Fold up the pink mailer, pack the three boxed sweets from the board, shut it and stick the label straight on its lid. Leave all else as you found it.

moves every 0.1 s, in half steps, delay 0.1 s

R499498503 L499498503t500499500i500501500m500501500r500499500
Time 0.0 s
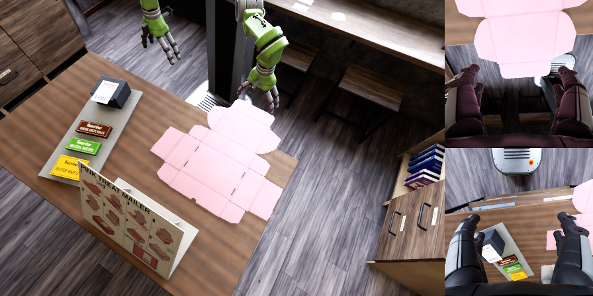C563 R441664446500600500580500439126t518426647i518574647m482574647r482426647e446624519 L536677398500600500420500561126t518574647i518426647m482426647r482574647e526635471

R471498496496494509500t500506500i500494500m500494500r500506500 L494500501500506500500t500494500i500506500m500506500r500494500
R429500488492486524500t500512500i500489500m500489500r500511500e496518496 L480502496499518503500t500488500i500512500m500512500r500488500e499500498
R392496480491478536500t500511500i500489500m500489500r500511500 L470504493500528504500t500489500i500511500m500511500r500489500
R372490477491472545500t500509499i500490499m500490499r500510499 L463504489500532504500t500491500i500511500m500511500r500489500
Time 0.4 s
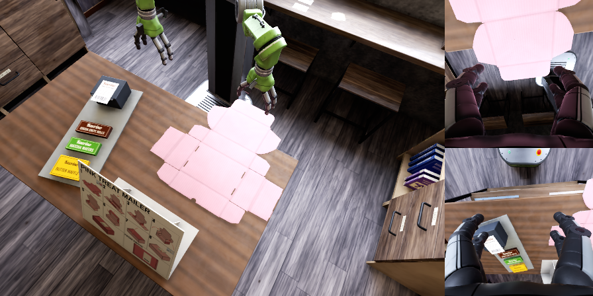C563 R431664444490599496583507445113t518435647i518565647m482565647r482435647e445625519 L534678397499600500426499567113t518564647i518436647m482436647r482564647e526634471

R360480476492470551500t500506500i500489500m500489500r500511500 L457504486498534505500t500494500i500511500m500511500r500489500
R352472478495468556500t500505500i500489500m500489500r500511500 L453506486498538505500t500495500i500511500m500511500r500489500
R348456478497466562500t500505500i500488500m500488500r500512500 L451506487498540505500t500495500i500511500m500511500r500489500
R345444481501464564500t500507500i500489500m500489500r500511500 L449506488497544508500t500493500i500511500m500511500r500489500
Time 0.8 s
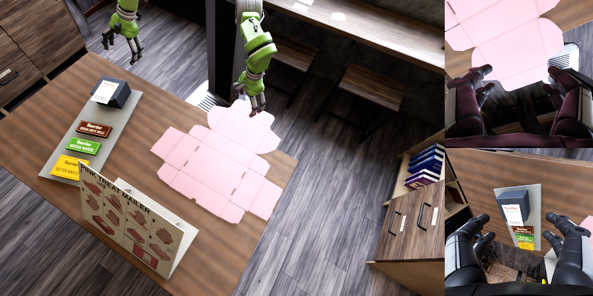C563 R401660438458590486586535463092t518444647i518552647m482552647r482448647e443628518 L525679393496600500446497584091t518556647i518449647m482449647r482551647e526635469

R346430483507464568500t500508500i500489500m500489500r500511500 L443506488497546508500t500492500i500511500m500511500r500489500
R350418486513464574500t500508500i500488500m500488500r500512500e486508503 L439506490497546508500t500492500i500511500m500511500r500489500
R357406487517462579500t500509500i500488500m500488500r500512500 L436506492497548508500t500491500i500512500m500512500r500488500
R368396490522462580500t500509500i500489500m500489500r500511500 L434504493497552508500t500491500i500512500m500512500r500488500
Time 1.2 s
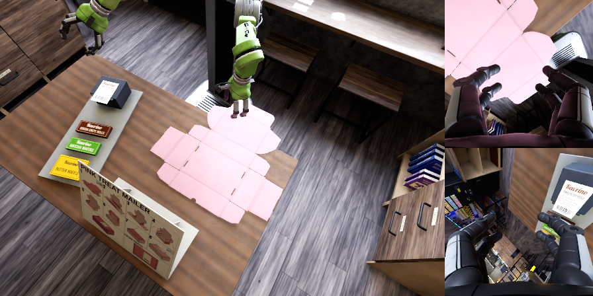C563 R369644433425562476566574488068t518454647i518537647m482537647r482463647e440631517 L512681391491600501476497597068t518546647i518462647m482462647r482538647e524637465

R384388491529464584500t500509500i500495500m500495500r500505500 L430504495496554509500t500491500i500505500m500505500r500495500
R400384492534466586500t500511500i500496500m500496500r500504500 L428506496496554509500t500489500i500504500m500504500r500496500
R418384492539468588500t500501500 L426506499496554511500t500499499i500503499m500503499r500497499
R436388492545468589500t500510498i500482496m500482496r500518496 L423504503496556511500t500490497i500518495m500518495r500482495
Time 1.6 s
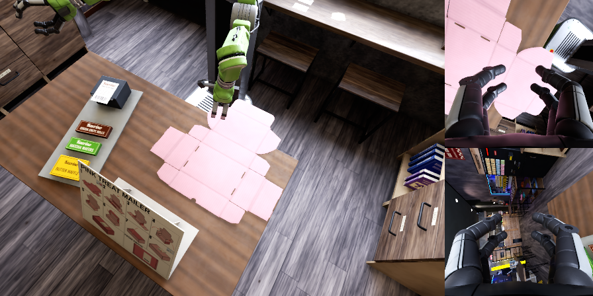C563 R344620430409520463514597518047t518466647i518530647m482530647r482470647e436633517 L497682389486599503515499599047t518534647i518470647m482470647r482530647e522638461

R457398490549470589500t500503500i500499500m500499500r500501500 L421502508496556511500t500496500i500501500m500501500r500499500
R474408488553472592500t500505500e485492514 L420502511495556512500t500496501
R491424487556474593500e486484516 L420502513495558512500t500499501
R506444486559476591500 L419500516495558512500e474520479
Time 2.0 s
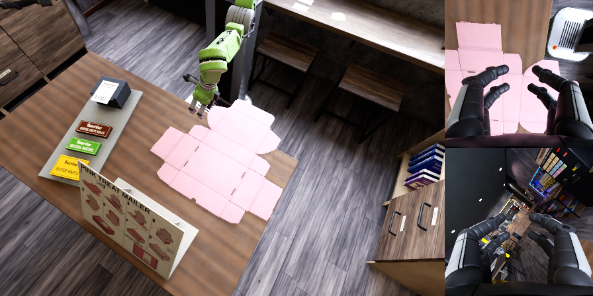C563 R336598426419480444450573547039t518471646i518526647m482526647r482474647e433632520 L480683390481598507554504584039t518529647i518474646m482474646r482526646e518639457

R519470488560476588500 L419500521495558512500
R528492488560476588500 L420500524496558513500
R535516494563476589500 L420498529496556513500
R538542499564476587500 L421500530496556513500
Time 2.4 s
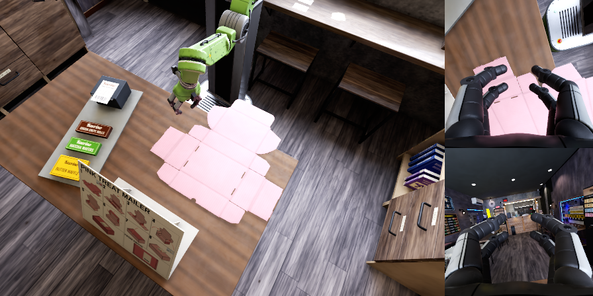C563 R341593422448466421416505553040t518472646i518528647m482528647r482472647e430627523 L463683394478597513583512554040t518528646i518472647m482472647r482528647e513641453

R538564510564474582500 L421498535494556514500
R538582521563472580500 L423496539494554514500
R535600534564468578500 L427496541494554514500
R531612549564466573500e479500511 L429496542496554515500e482498496
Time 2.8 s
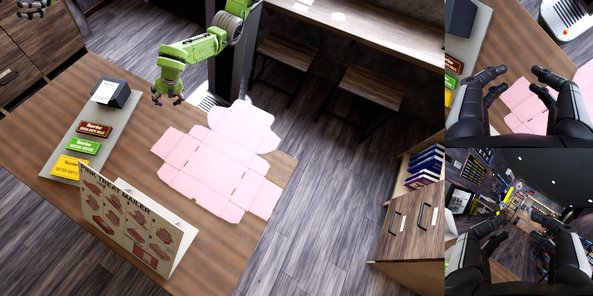C563 R349608424480484403427437525040t518472646i518528647m482528647r482472647e427629526 L446683401475595518596522517040t518528646i518472647m482472647r482528647e507641452

R526620565561464568500 L432496543496552515500
R523626578559462564500 L436494546496550515500
R520626593558460558500 L438494547496548515500
R517624606557458552500 L441494547496546515500
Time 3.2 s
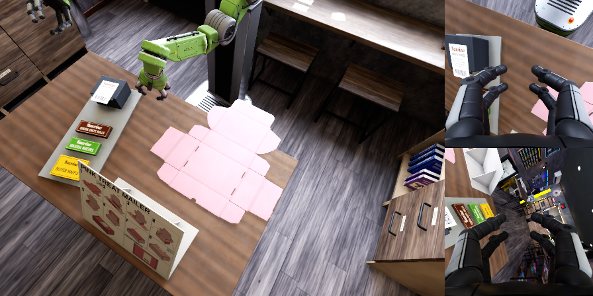C563 R354631436501517401460410484040t518472646i518528647m482528647r482472647e424630529 L433683409474593524594531484040t518528646i518472647m482472647r482528647e500640451

R514616616555456546500 L445494547494542514500
R511608624552456541500 L449494550496542513500
R510598631549456536500e487488513 L453492548496540513500
R509588634548458529500e488482513 L458492546498538514500
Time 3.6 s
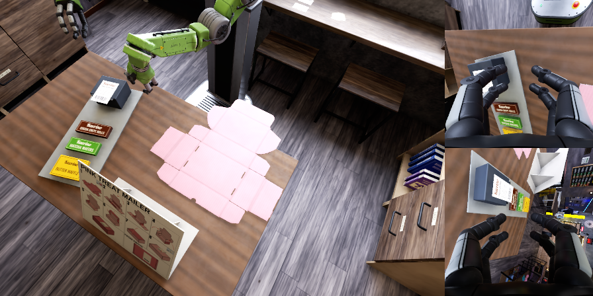C563 R357659463516558420507419442040t518472646i518528647m482528647r482472647e421631532 L420682421474592530578539451040t518528646i518472647m482472647r482528647e494640451

R508576632546458524500 L462494546497534513500
R508566628541460520500 L465494542497532513500
R508554623538464514500 L471494539499528512500
R506544615535466512500 L473494536498526510500
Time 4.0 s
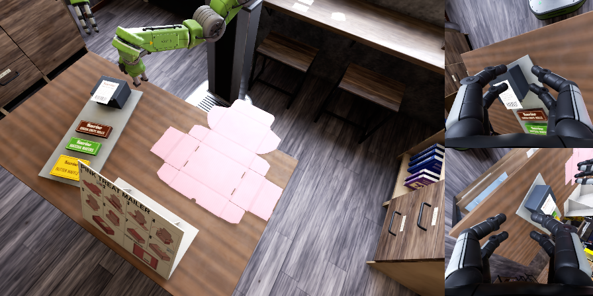C563 R358675491523581446538442428040t518472646i518528647m482528647r482472647e420629535 L411681430474590535560543433040t518528646i518472647m482472647r482528647e490638452

R506528584526474507500 L482496527499518507500
R505512540 L493496513500508504500
R504500509505496502500
R504498500
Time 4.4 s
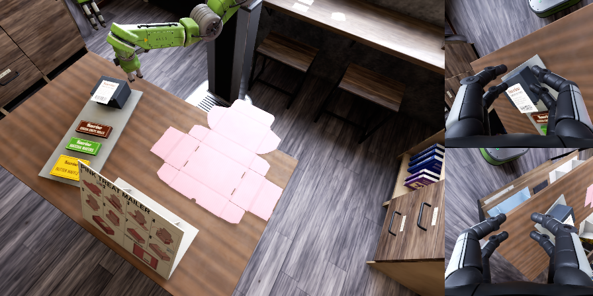C563 R358680505526589462550454427040t518472646i518528647m482528647r482472647e419629536 L407680434474589537551545427040t518528646i518472647m482472647r482528647e487638453

hold
hold
hold
hold
R504496500 L504498500
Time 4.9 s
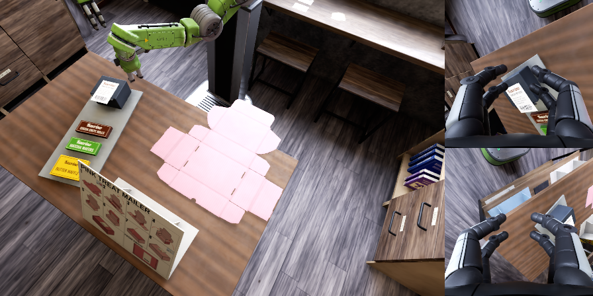C563 R359680505526589463551454427040t518472646i518528647m482528647r482472647e419629536 L408680434474589537551545427040t518528646i518472647m482472647r482528647e487638453

R504496500
hold
hold
L503498501
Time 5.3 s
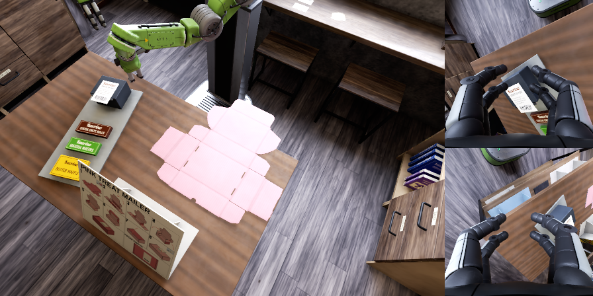C563 R359680505526589463551454427040t518472646i518528647m482528647r482472647e419628536 L408680434474589537551545427040t518528646i518472647m482472647r482528647e487638453

hold
B500505502
B501514506
B502524510
B503532514
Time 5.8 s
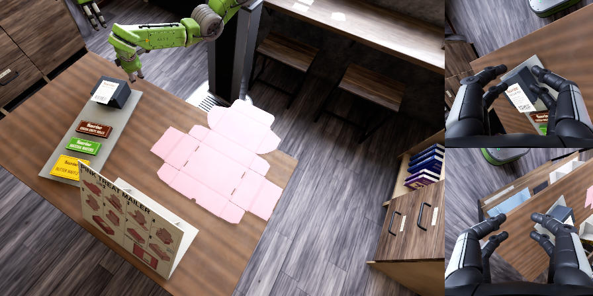C563 R360680503527589462551454427040t518472646i518528647m482528647r482472647e421628534 L409680433474589537552545427040t518528646i518472647m482472647r482528647e490638452

B503541517
B504549521
B504555523
B504560526
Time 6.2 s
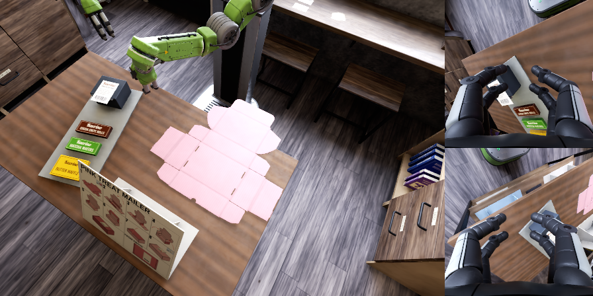C563 R374680485528589464555454430040t518472646i518528647m482528647r482472647e433628519 L427680417472589536555545430040t518528646i518472647m482472647r482528647e506638440

B504565528
B504569529
B504570530
B504571530
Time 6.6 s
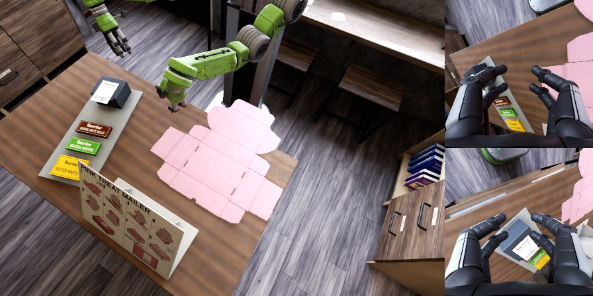C563 R398680458531589466560454434040t518472646i518528647m482528647r482472647e454628497 L456680395469589533560545434040t518528646i518472647m482472647r482528647e533638424

B505571531
B505570530
B504566528
B504562526
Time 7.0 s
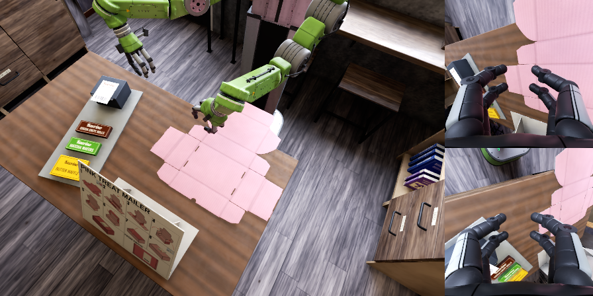C563 R427680430534589469566455440040t518472646i518528647m482528647r482472647e479628474 L491680372466589531566546440040t518528646i518472647m482472647r482528647e564638409

B504556524
B504550522
B503543518
B503535515
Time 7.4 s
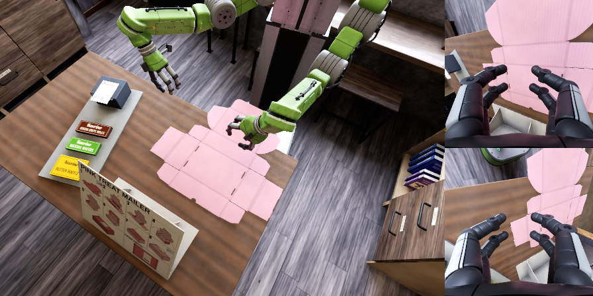C563 R453680410535589472570455445040t518472646i518528647m482528647r482472647e501628457 L520680356464589528570546445040t518528646i518472647m482472647r482528647e590638398

B502526511
B501517507
hold
hold
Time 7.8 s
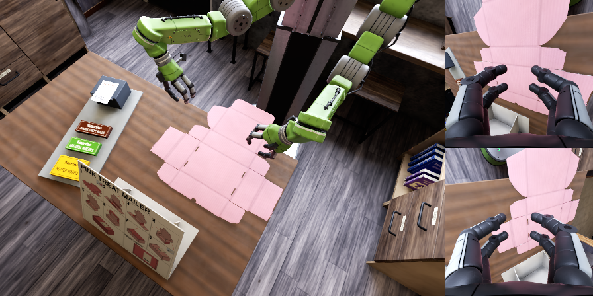C563 R466680401536589473572455447040t518472646i518528647m482528647r482472647e512628450 L535680349463589527572546447040t518528646i518472647m482472647r482528647e604638394

hold
hold
hold
hold
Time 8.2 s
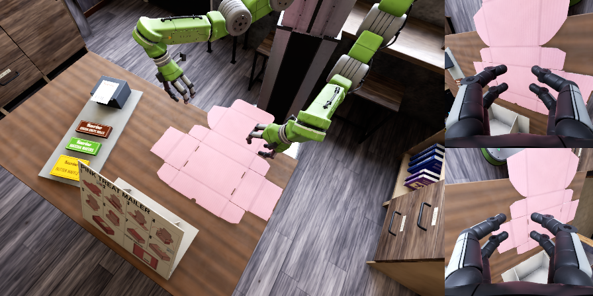C563 R465680401537589473572454447040t518472646i518528647m482528647r482472647e513628450 L534680350463589527572545447040t518528646i518472647m482472647r482528647e604638393

hold
hold
hold
hold
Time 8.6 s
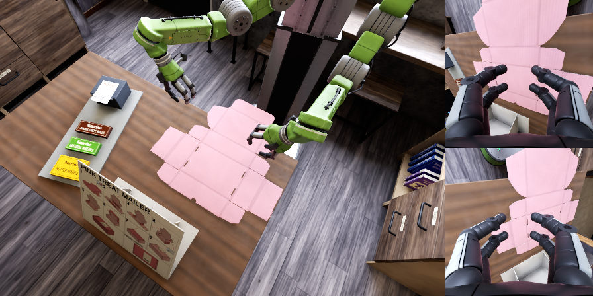C563 R466680401537589473572455447040t518472646i518528647m482528647r482472647e513628450 L535680350463589527572546447040t518528646i518472647m482472647r482528647e604638393

R501502502 L501502502
R503512501e499514498 L503514501e499514498
R504528500e499532498 L504530500e499530498
R504544500e500546500 L504544500e500542500
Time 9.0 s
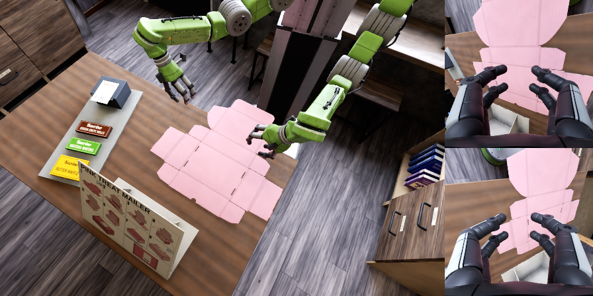C563 R465681401537589473572454447040t518472646i518528647m482528647r482472647e513629450 L535681350463589527572545447040t518528646i518472647m482472647r482528647e604639393

R503550501e499548498 L503550501e500546500
R501550502e499548498 L501550502e500548500
R501548502e499548498 L501548502e500548500
R503544501e499546498 L503544501e499546498
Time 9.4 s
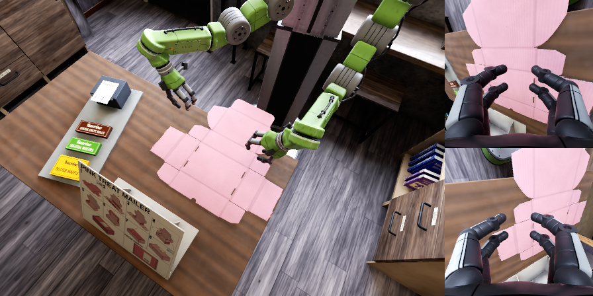C563 R465692401537589473572454447040t518472646i518528647m482528647r482472647e513639450 L535691350463589527572545447040t518528646i518472647m482472647r482528647e604648394

R503536501e499542498 L504538503e499544498
R503524501e499532498 L503524501e499534498
hold
hold
